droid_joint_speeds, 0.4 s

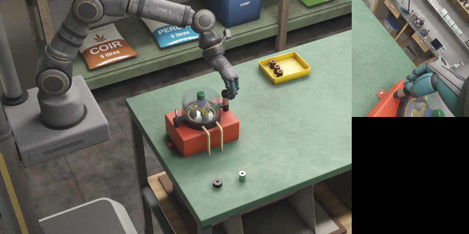R joints 19 24 -7 85 -35 55 75, 489 -291 131, 1 -1 -100, 11 -99 1, 0, tips 22 42 99, 20 46 104, 6 52 105. Torso joints 498. Base. Camera -145 -1448 1173, 28 70 -65, 91 -41 -5

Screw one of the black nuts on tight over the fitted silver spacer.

[0.00, 0.00, 0.00, 0.00, 0.00, 0.00, 0.00, 0.76, -0.007, -0.073, 0.025, 0.006, 0.052, 0.014, 0.003, 0.049, 0.020, 0.000, 0.000, 0.000, 0.000]
